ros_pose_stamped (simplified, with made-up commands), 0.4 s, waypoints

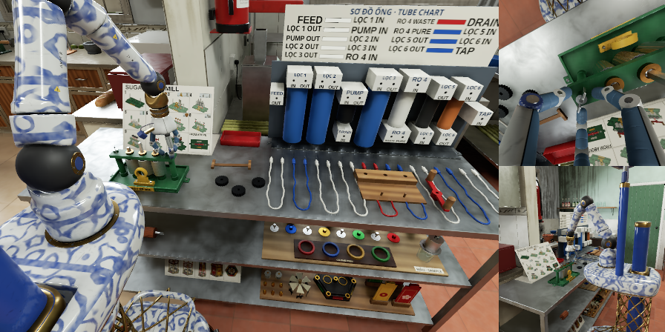R 432 -70 135, 0 -1 -100, 80 60 0, 35, tips 0 -26 147, 22 13 147, -21 12 146. Base. Camera -315 -447 649, 80 9 -59, 11 -99 0
pose: {position: {x: 0.4320, y: -0.0696, z: 0.1351}, orientation: {x: 0.447, y: 0.895, z: -0.004, w: 0.004}}
gripper: {position: 0.0349}
thumb: {thumb_x: 0.0000, thumb_y: -0.0262, thumb_z: 0.1471}
index: {index_x: 0.0217, index_y: 0.0133, index_z: 0.1468}
middle: {middle_x: -0.0215, middle_y: 0.0122, middle_z: 0.1464}
base: {forward: 0.0000, left: 0.0000, turn_left: 0.000}

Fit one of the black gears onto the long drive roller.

pose: {position: {x: 0.4328, y: -0.0825, z: 0.1725}, orientation: {x: 0.455, y: 0.890, z: -0.004, w: 0.005}}
gripper: {position: 0.0380}
thumb: {thumb_x: 0.0000, thumb_y: -0.0275, thumb_z: 0.1460}
index: {index_x: 0.0246, index_y: 0.0142, index_z: 0.1460}
middle: {middle_x: -0.0245, middle_y: 0.0142, middle_z: 0.1464}
base: {forward: 0.0000, left: 0.0001, turn_left: 0.000}
